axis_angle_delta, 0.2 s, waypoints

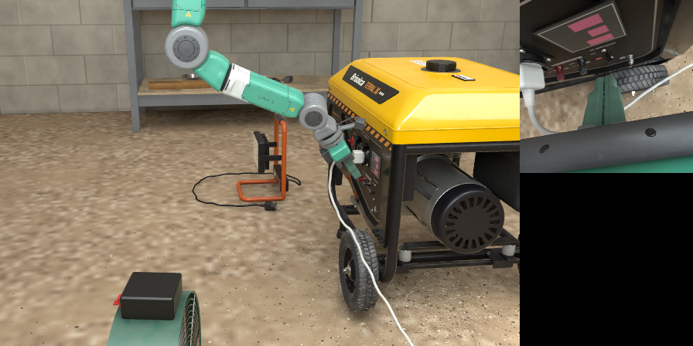R -42 383 413, -16 57 -80, 98 1 -18, 0. Base. Camera 1381 -27 912, -94 10 -32, 11 99 0

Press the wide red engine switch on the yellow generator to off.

position: -2.3 -2.8 4.0; rotation: -0.13 0.86 0.49 1.2; gripper: 0.5
base: 0.0 0.0 0.0
